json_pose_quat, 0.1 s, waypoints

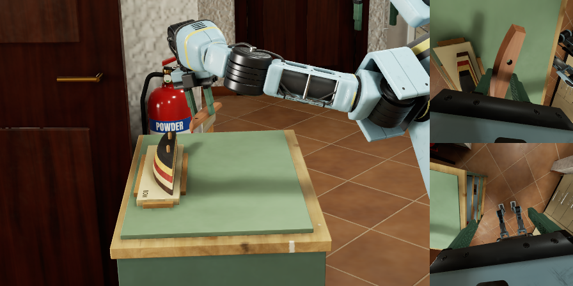R 432 22 333, 0 0 -100, 0 -100 0, 110. L 488 536 147, -14 -15 -98, -72 -67 20, 39. Base. Camera -1172 1282 737, 85 -40 -35, -44 -90 -3
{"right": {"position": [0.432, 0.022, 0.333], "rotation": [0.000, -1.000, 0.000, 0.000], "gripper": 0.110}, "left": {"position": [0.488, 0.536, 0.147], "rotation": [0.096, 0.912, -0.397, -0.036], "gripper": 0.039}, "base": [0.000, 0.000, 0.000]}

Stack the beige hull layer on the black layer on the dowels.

{"right": {"position": [0.431, 0.022, 0.333]}, "left": {"position": [0.446, 0.606, 0.145], "rotation": [0.101, 0.956, -0.275, -0.029], "gripper": 0.000}}
